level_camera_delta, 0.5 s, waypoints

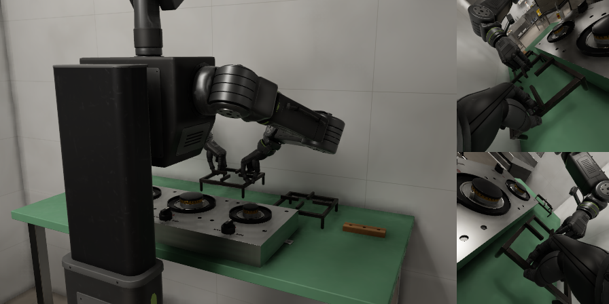R 72 420 1392, 0 100 0, -88 0 48, 5, tips 12 30 104, 19 48 105, 4 48 105, -8 33 49, -18 33 44. L -50 420 1511, -1 100 0, -88 -1 48, 5, tips 12 -32 105, 19 -49 106, 5 -49 105, -8 -34 49, -18 -34 44. Base. Camera 521, 0 22 97, 100 1 0

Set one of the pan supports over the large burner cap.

R440458415500499500495t503521491i499490496m500490495r500501498l500500500 L440459414499500500495t503476489i498513495m499510495r499498498l500500500 B500500500
